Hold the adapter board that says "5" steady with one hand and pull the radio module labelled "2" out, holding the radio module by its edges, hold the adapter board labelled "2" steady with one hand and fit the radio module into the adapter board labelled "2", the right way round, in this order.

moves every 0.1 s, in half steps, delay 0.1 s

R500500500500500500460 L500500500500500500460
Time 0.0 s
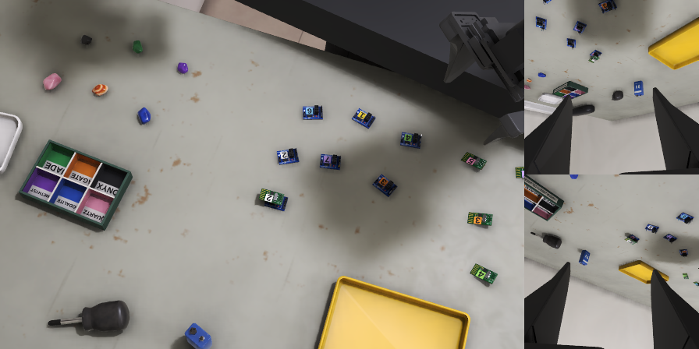C567 R485668381511577437597505524075 L555668340442580484549518415075

R499500487504510491460 L491502496499506502460
R501502467511524473465 L475506490499514502462
R500502442521542454500 L454514483497528505500
R502494419527562436500 L429520476492542509500
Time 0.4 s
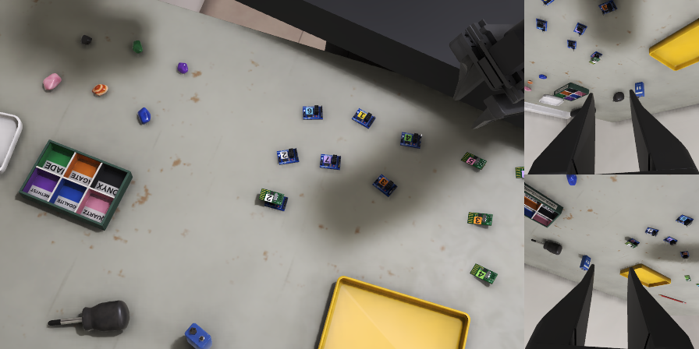C567 R484671380511581442599498516031 L554670340443581487546518413033

R508490406528576423500 L408518469487554515500
R512494407535584417500 L389516461480564523500
R516500409540590413500 L378518456478570529500
R519504411544592414500 L374522453476572532500
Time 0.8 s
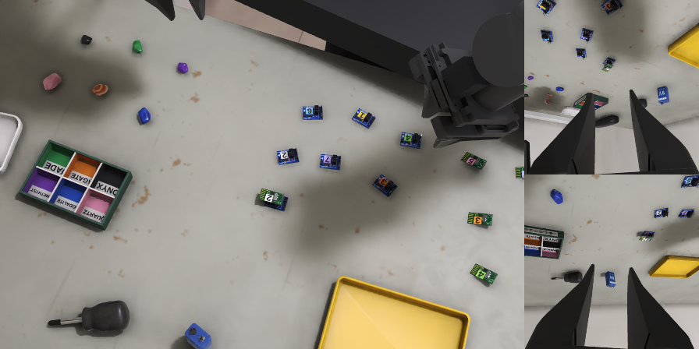C567 R482672367518585451592467476031 L544677337440580499525517405033

R521506413548594414500 L377528457475570534500
R521510415552596417500 L377534460474568535500
R523516416558596418500 L380540467474562535500
R525522418563598422500 L381546472476558535500
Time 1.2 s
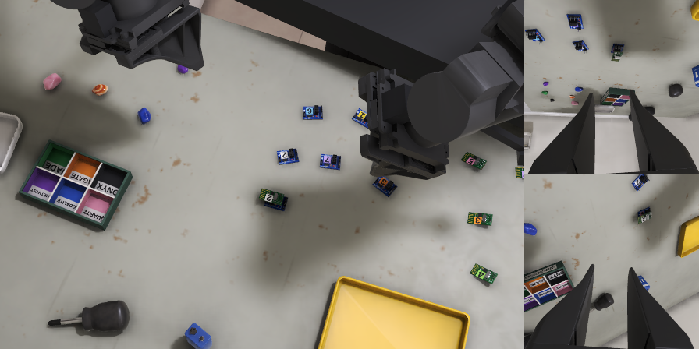C567 R483676353531587461551450430031 L528686332434574513492511401033

R532532418571596425500 L386552483479550531500
R541540419575596428500 L395554491484542528500
R550554423583594435500 L409556496485528522500
R559570431590590443500 L424556494490516515500
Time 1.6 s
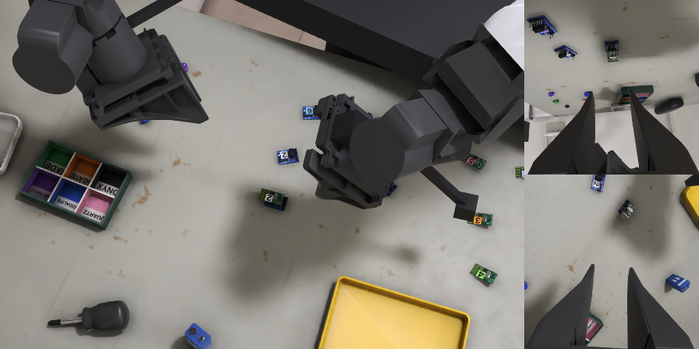C567 R487684341544586474503469405031 L517696331431569521475505403033

R563588446582578457500 L443556495492508509500
R569604462565558472500 L460554499496502507500
R562602479545540484500 L471546500497500505500
R549586485522524493500 L478536500
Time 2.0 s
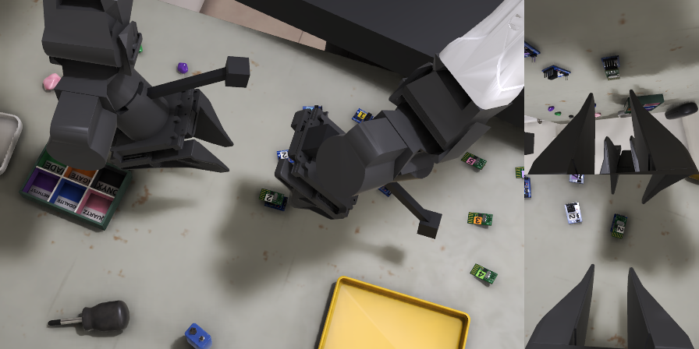C567 R497698337551586489477502403031 L512704332431569522472503404033

R530558484507514497500 L484526499
R516536487
L493514500497496501500
hold
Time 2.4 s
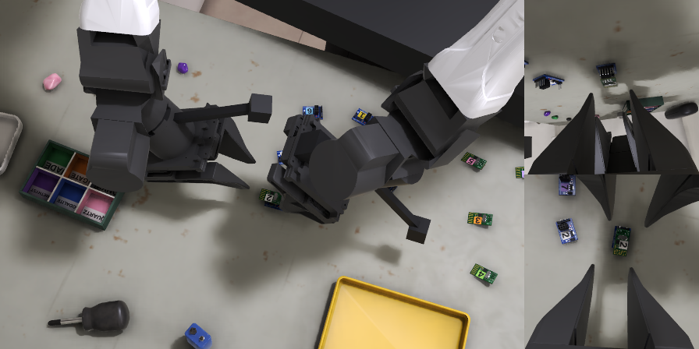C567 R499702335551585487473502404031 L511705331429567521473501404033

hold
hold
R504518505 L505516506502498497500
R513522506505502496500 L507524507508498498500
R520526506504504493500 L510532510514498500500
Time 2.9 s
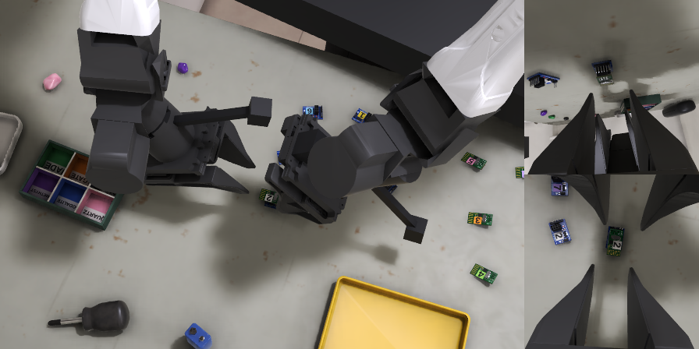C567 R499702334550585486473501404031 L510705331429567520473501404033

R530532506504506491500 L511544512521496502500
R535536505503508488500 L510552517524496504500
R536534500503510488500 L508550513
R532530495502510489500 L503542509
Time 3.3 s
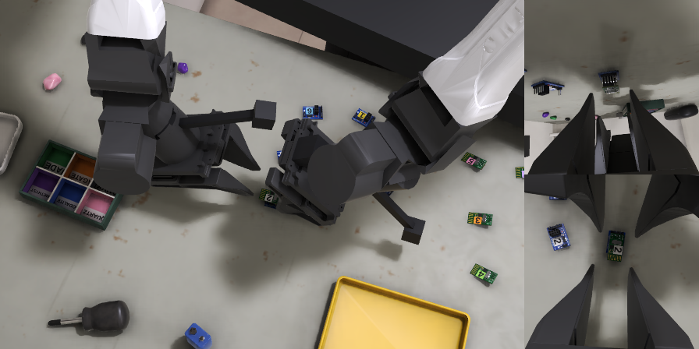C567 R502705334552584486471502404031 L511710332428566523475507404033

R524522492501508491500 L498530506
R519518494501506491500 L497522505507500504500
hold
hold
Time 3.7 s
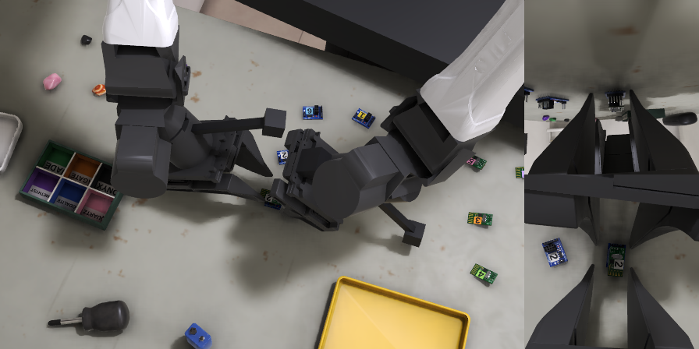C567 R505707333554583483468502405031 L511712332427564526476511404032

hold
R509514508503502495500
R509514508
hold
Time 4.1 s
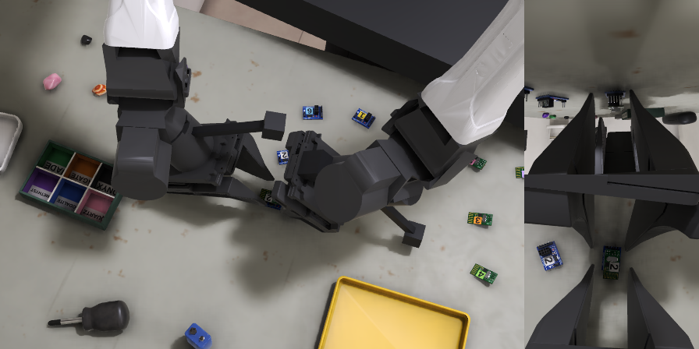C567 R505707332554582483467502406031 L511712333427563526475512404033

L499518502
L493498493496500502500
L486476488491502503500
L481468485489502505500
L476466486487502505500
L475484488491500503500
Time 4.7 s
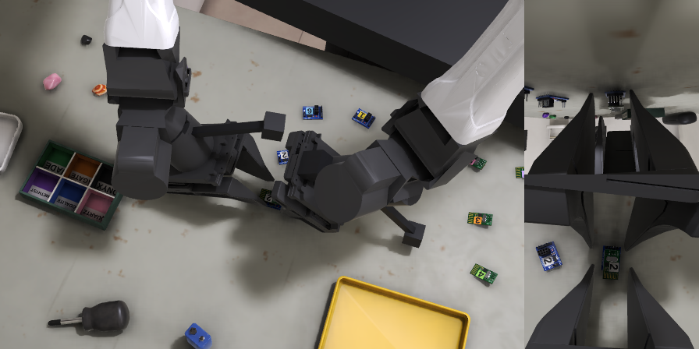C567 R505707332554582482467502406031 L511712332427563526475511404033

L478506493494500501500
L485518497
L491526499
L502532504501498496500
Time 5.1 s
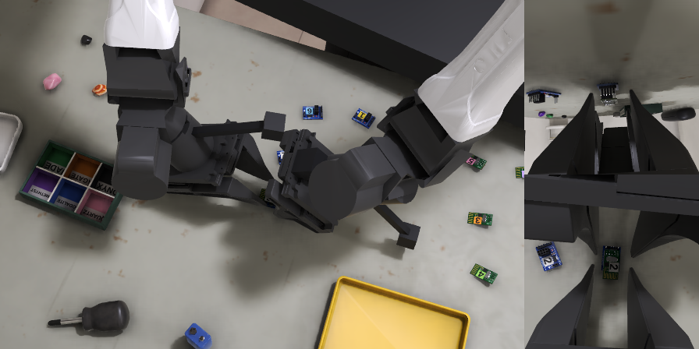C567 R505707332554582482467502406031 L509712331427563525475509404033

L509530508501498496500
L509526508
hold
hold
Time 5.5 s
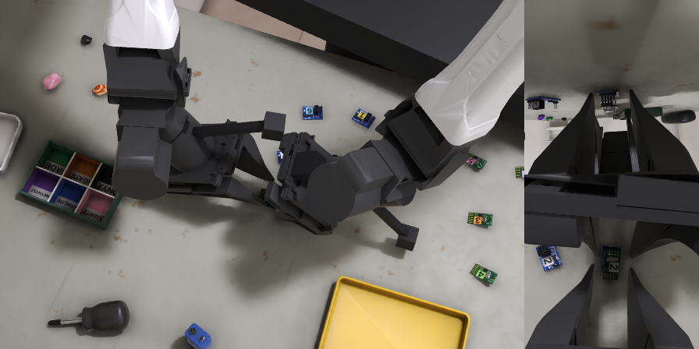C567 R505707332554582482467502406031 L509713332427563525475509404033

L499500502497500498500
L490478493493502500500
L490468493
L493468496491504499500
L502490501493504496500
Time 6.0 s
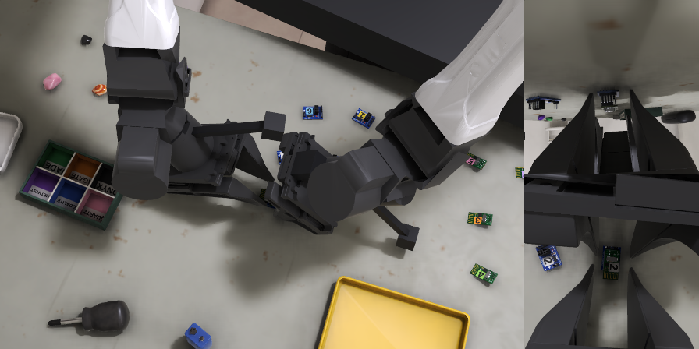C567 R505707332554582482467502406031 L510711331427564524475508404033

L510518507496504495500
L512530508499502494500
L510534507
L510534507
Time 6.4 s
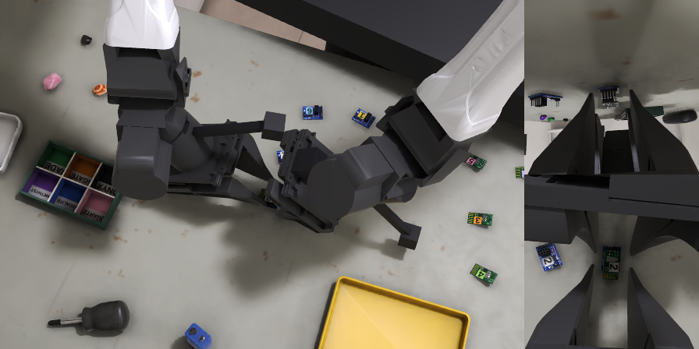C567 R505707332554582482467502406031 L510713332428565525474508404033

L510530507
hold
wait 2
R505508506 L522534510501500488479
R503506502502500497500 L534542511504498483500
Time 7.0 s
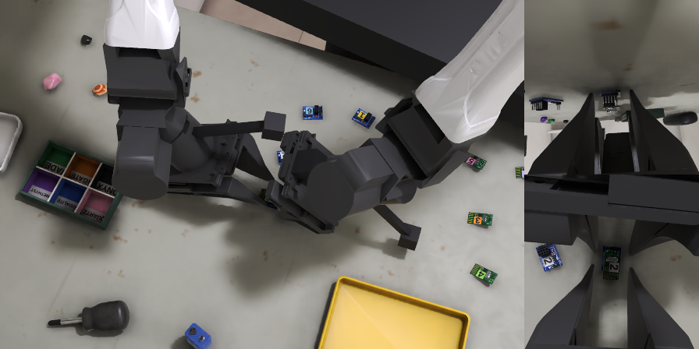C567 R505707332554582482467502406031 L510713332428565525474508404023

R508508498503500495500 L537542510
R515512496504498493500
R518518491 L535542512505498482500
R518522488502498494500 L534542514505498482492
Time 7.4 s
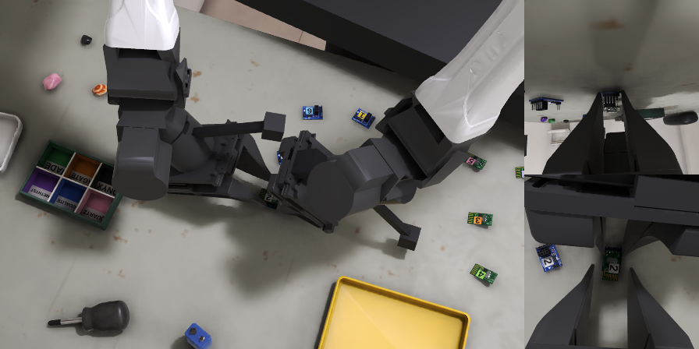C567 R506708332555582483467503406031 L510713331428565525475508404018

R518524498503500495500
R514524507505500496500
R512520508
hold
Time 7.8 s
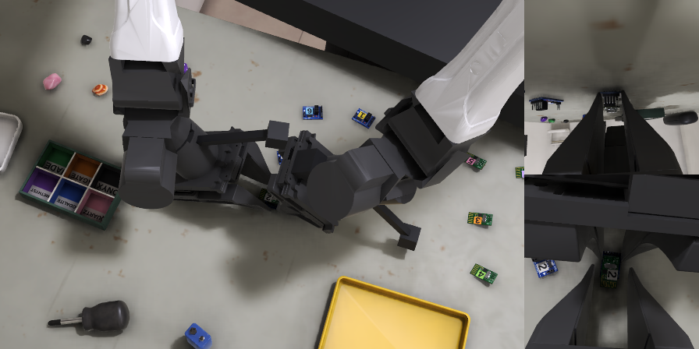C567 R507710331555582484467503406031 L510713332428565525474508404018

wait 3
R508512510503502495500
R507508507
hold
hold
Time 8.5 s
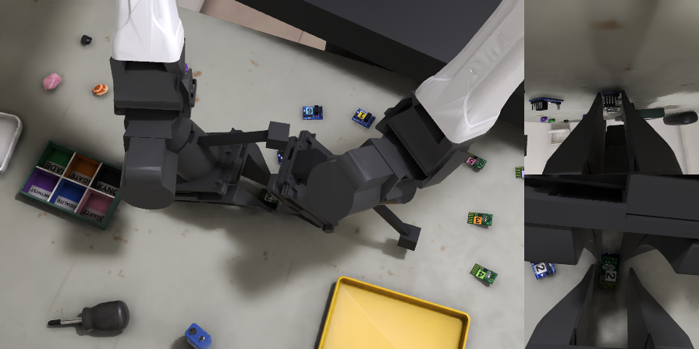C567 R507710331556581483467503406031 L510713332428565525474508404018

hold
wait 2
R505506506502500497469 L546552517506498477500
R504506505 L556562521506496473500
L569574527509496465500
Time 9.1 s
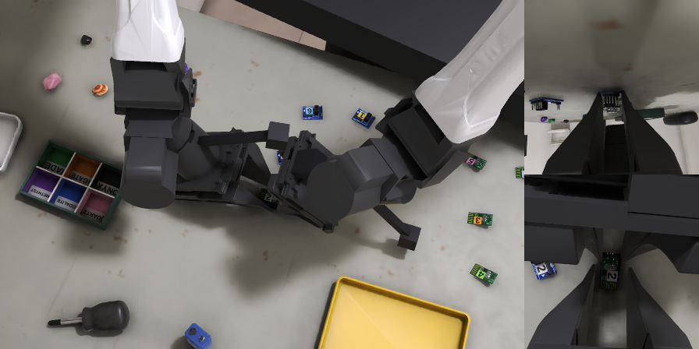C567 R507710332556581483466504406014 L510713331428565524475508404018

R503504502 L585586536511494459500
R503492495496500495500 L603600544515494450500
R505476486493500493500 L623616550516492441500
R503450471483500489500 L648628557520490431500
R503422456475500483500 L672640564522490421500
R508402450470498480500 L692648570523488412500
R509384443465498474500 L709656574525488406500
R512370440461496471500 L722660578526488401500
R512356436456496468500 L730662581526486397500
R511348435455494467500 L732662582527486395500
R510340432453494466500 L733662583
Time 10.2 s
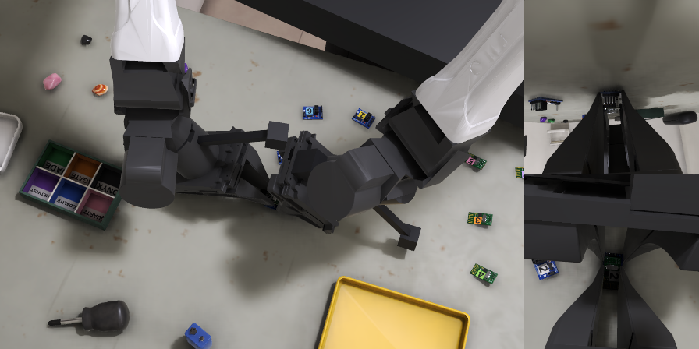C567 R506709331557580483466504406014 L512715331430567524476509403018

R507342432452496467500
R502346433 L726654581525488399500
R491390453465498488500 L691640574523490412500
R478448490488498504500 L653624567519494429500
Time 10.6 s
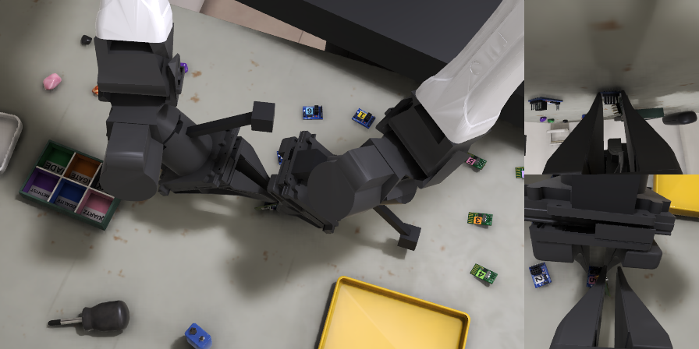C567 R506692325565570471466492406000 L512714331429567524476509403018

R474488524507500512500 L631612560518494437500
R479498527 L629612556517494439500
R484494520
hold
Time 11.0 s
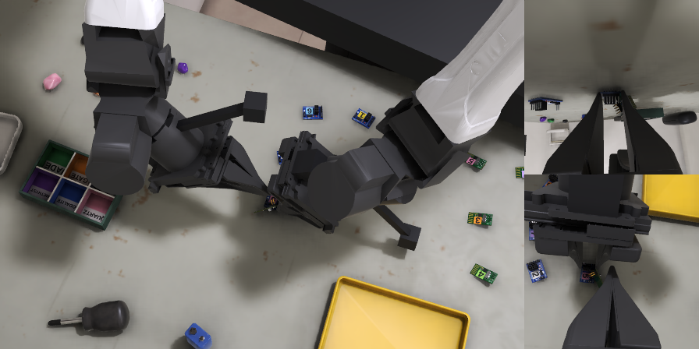C567 R504693327563573474467495406000 L511714332429566524475508403018

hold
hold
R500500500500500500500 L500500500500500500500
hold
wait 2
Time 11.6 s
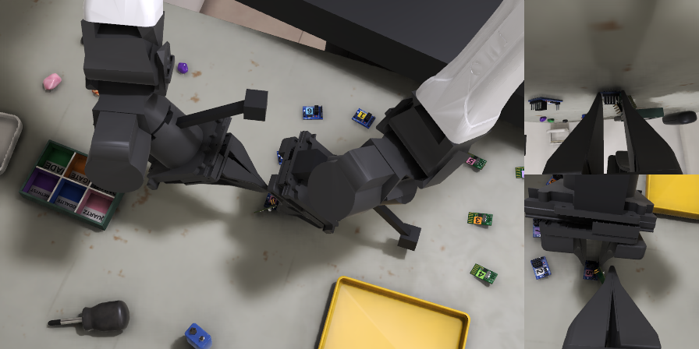C567 R504693327563574474467495406000 L510713331428564524475508404018

hold
R498498499500500500531 L511512502
L529524503501498488500
L548538508502496482500
L557540519503496481500
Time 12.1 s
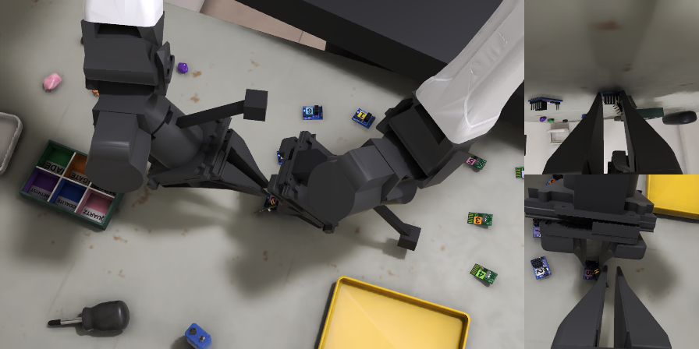C567 R504693328563574474467495406031 L510713331427564524475508403018

L562540533505496479500
L564538541
L567538548
L563538545
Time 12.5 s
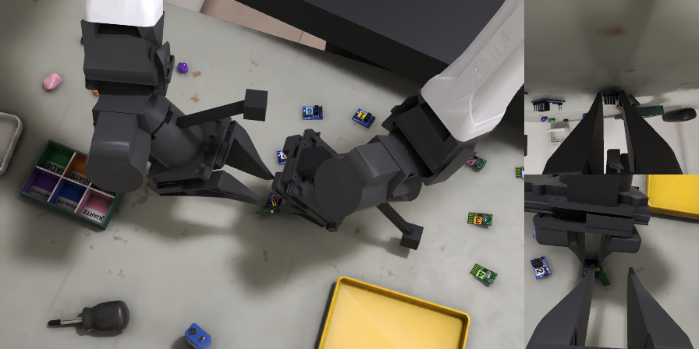C567 R504693327563574474467495406031 L512713332427564523475506403018

L558536547
L555536544
L553536543
hold
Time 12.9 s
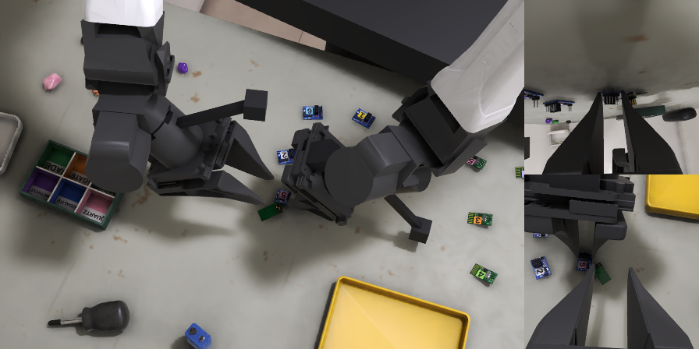C567 R504693327563574474467495406031 L514713334427564521476505403018

hold
hold
R497500498
R489508495499494504500
R467522492505480511500
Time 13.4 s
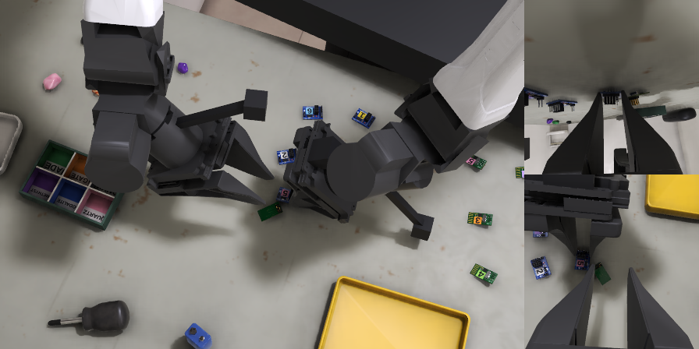C567 R504693328563574475467495406031 L514713334427565521476504403018

R441538494508460517500
R420550504514448519500
R423552528518448517500
R449544554522458510500
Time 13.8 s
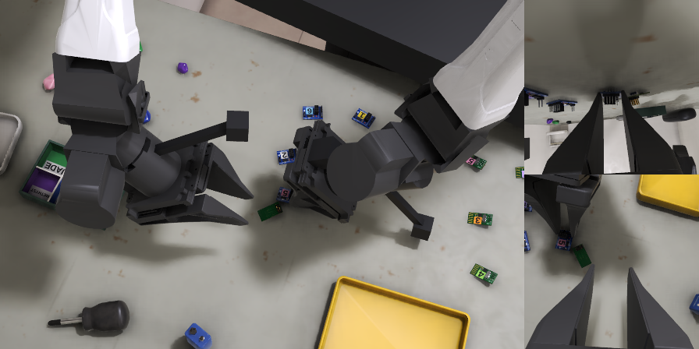C567 R494696320560578482482491402031 L514713334427565521476504403018

hold
hold
hold
L531514521506500487500
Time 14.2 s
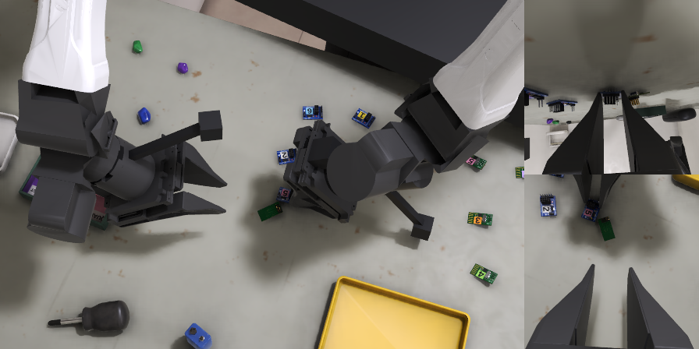C567 R492698328560580496494499400031 L514713334427565521476504403018

L520494509502500494500
L525488505501502496500
L529486503502502497500
L533486501504502498500
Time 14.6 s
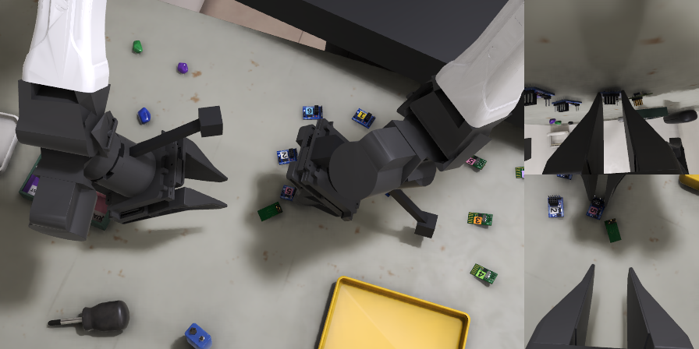C567 R492698328560580496495499400031 L516712335428566521476505403018

L532492502506502499500
L530508506507502497500
L528526509506502495500
L530536513507502490500
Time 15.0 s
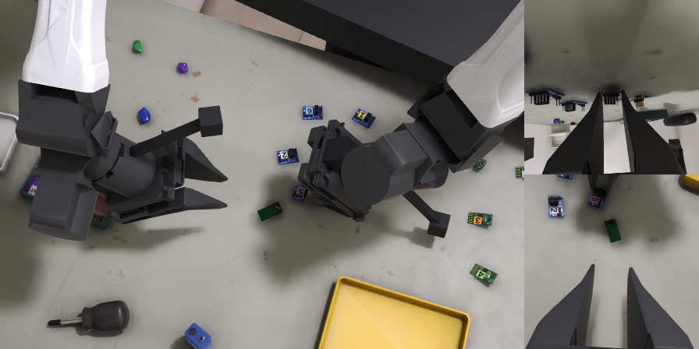C567 R492698328560580496495499400031 L519713334428566522477507403018

L534544514507500486500
L537544513
hold
hold
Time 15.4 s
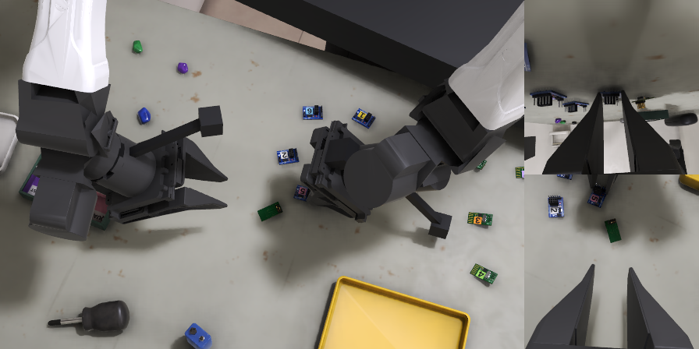C567 R492698328560580496495499400031 L520713334428566523477508403018

L522524507502500489510
L512508501499498494509
L508506498
L509502501501500496500
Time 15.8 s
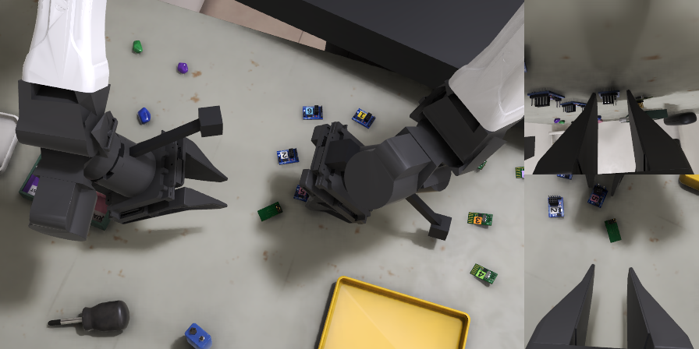C567 R492698328560580496495499400031 L519713334428565523476507403027

L505482496499500497500
L500462493498498499500
L488448489498484496500
L468440483495466494500
L454448479497448491500
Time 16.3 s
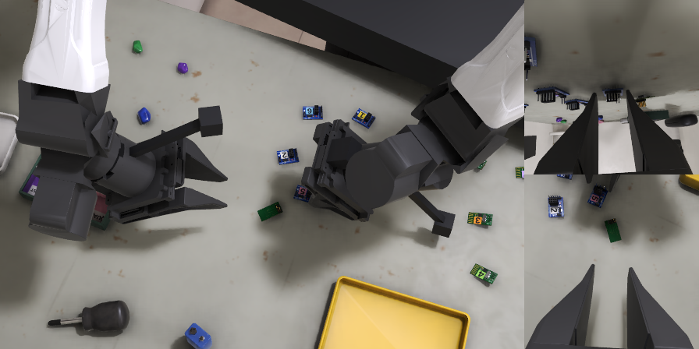C567 R492698328560580496495499400031 L519709334428566520480508402027

L452466482500434486500
L466498486506428477500
L483524486507424471500
L488530482507426471500
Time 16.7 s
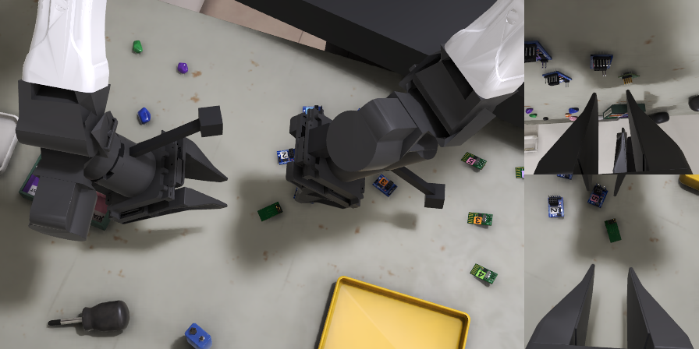C567 R492698328560580496495499400031 L513706333430571502506508401027

L492534483506434473500
L499534487507444476500
L504526491505456482500
hold
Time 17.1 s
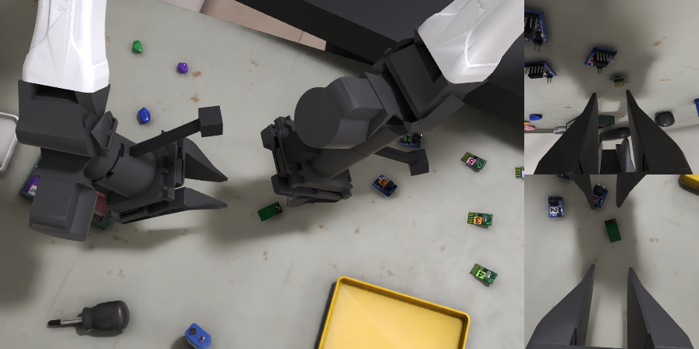C567 R492698328560580496495499400031 L511709332438577487531509405027

L505514496
hold
hold
hold
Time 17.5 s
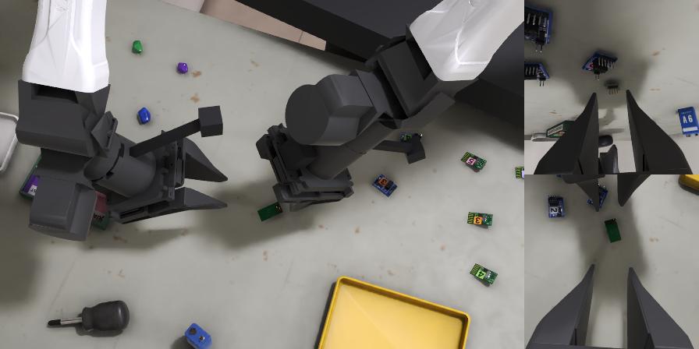C567 R492698328560580496495499400031 L512709331441579483538509408027

hold
L494514501499496497500
L488518499500494500500
L481522497498492503500
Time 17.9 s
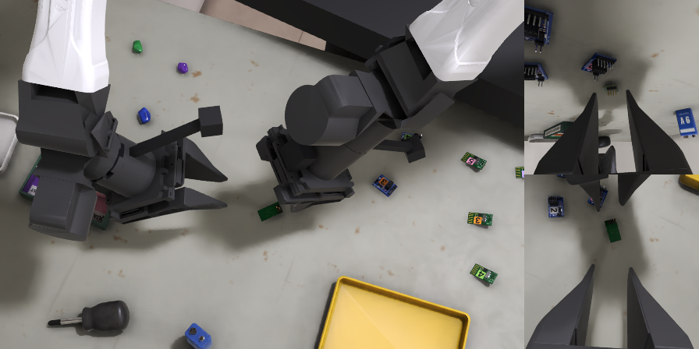C567 R492698328560580496495499400031 L512710331442579483539509409027

L471522493498492506500
L466518489
L465514488
L470510491
